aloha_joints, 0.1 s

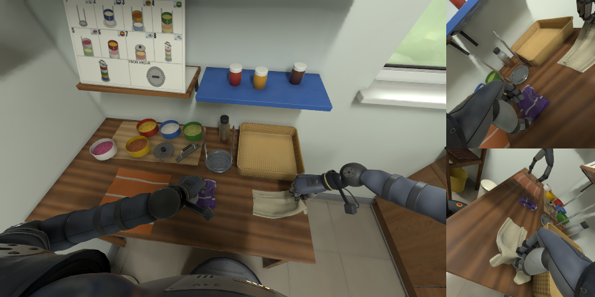R joints 59 60 -97 93 113 -40 -76, 432 -244 89, 0 -1 -100, 5 100 -1, 0, tips 14 35 125, 21 49 125, 4 50 125, -13 47 122, -28 49 109. L joints 13 47 -57 136 4 -78 58, 356 133 152, 0 0 -100, -98 20 0, 42, tips 15 -18 125, 21 -75 126, 4 -76 126, -13 -76 122, -27 -78 110. Torso joints 847. Base. Head 8 52. Camera 125 10 751, 61 9 -79, 14 -99 0
[0.229, 0.814, -1.000, 2.369, 0.071, -1.368, 1.021, 0.44, 0.015, -0.018, 0.125, 0.021, -0.075, 0.126, 0.004, -0.076, 0.126, -0.013, -0.076, 0.122, -0.027, -0.078, 0.110, 1.038, 1.039, -1.686, 1.620, 1.973, -0.700, -1.329, 0.00, 0.014, 0.035, 0.125, 0.021, 0.049, 0.125, 0.004, 0.050, 0.125, -0.013, 0.047, 0.122, -0.028, 0.049, 0.109, 0.847, 0.000, 0.000, 0.000, 0.140, 0.908]

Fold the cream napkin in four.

[0.229, 0.814, -1.001, 2.368, 0.071, -1.368, 1.021, 0.44, 0.015, -0.018, 0.125, 0.021, -0.076, 0.125, 0.004, -0.076, 0.126, -0.013, -0.076, 0.122, -0.027, -0.078, 0.110, 1.091, 1.075, -1.689, 1.680, 1.960, -0.731, -1.277, 0.00, 0.016, 0.051, 0.120, 0.020, 0.039, 0.121, 0.004, 0.045, 0.123, -0.013, 0.048, 0.122, -0.028, 0.049, 0.109, 0.847, 0.000, 0.000, 0.000, 0.142, 0.908]
